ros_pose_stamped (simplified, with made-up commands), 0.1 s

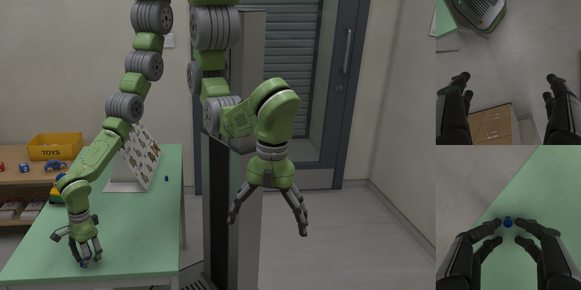R 465 57 740, 0 0 -100, 26 -97 0, 21, tips 19 -18 146, 18 19 147, -18 19 147, -18 -19 147. L 179 556 1066, 0 0 -100, -65 76 0, 126, tips 18 74 147, 18 -74 147, -18 -74 147, -18 74 147. Base. Camera 611 1027 1507, -50 -77 -40, -84 55 0
right_pose: {position: {x: 0.4650, y: 0.0571, z: 0.7396}, orientation: {x: -0.992, y: -0.129, z: 0.002, w: 0.001}}
right_gripper: {position: 0.0213}
right_thumb: {thumb_x: 0.0187, thumb_y: -0.0185, thumb_z: 0.1465}
right_index: {index_x: 0.0184, index_y: 0.0189, index_z: 0.1467}
right_middle: {middle_x: -0.0184, middle_y: 0.0188, middle_z: 0.1466}
right_ring: {ring_x: -0.0184, ring_y: -0.0186, ring_z: 0.1468}
left_pose: {position: {x: 0.1794, y: 0.5557, z: 1.0655}, orientation: {x: 0.349, y: -0.937, z: -0.002, w: 0.000}}
left_gripper: {position: 0.1261}
left_thumb: {thumb_x: 0.0184, thumb_y: 0.0740, thumb_z: 0.1466}
left_index: {index_x: 0.0184, index_y: -0.0741, index_z: 0.1465}
left_middle: {middle_x: -0.0184, middle_y: -0.0741, middle_z: 0.1465}
left_ring: {ring_x: -0.0184, ring_y: 0.0741, ring_z: 0.1465}
base: {forward: 0.0000, left: 0.0000, turn_left: 0.000}

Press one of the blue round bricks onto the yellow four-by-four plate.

right_pose: {position: {x: 0.4648, y: 0.0570, z: 0.7367}, orientation: {x: -0.992, y: -0.129, z: 0.000, w: 0.002}}
right_gripper: {position: 0.0123}
right_thumb: {thumb_x: 0.0187, thumb_y: -0.0135, thumb_z: 0.1465}
right_index: {index_x: 0.0184, index_y: 0.0139, index_z: 0.1467}
right_middle: {middle_x: -0.0184, middle_y: 0.0138, middle_z: 0.1466}
right_ring: {ring_x: -0.0184, ring_y: -0.0136, ring_z: 0.1468}
left_pose: {position: {x: 0.1787, y: 0.5553, z: 1.0659}, orientation: {x: 0.349, y: -0.937, z: -0.002, w: 0.000}}
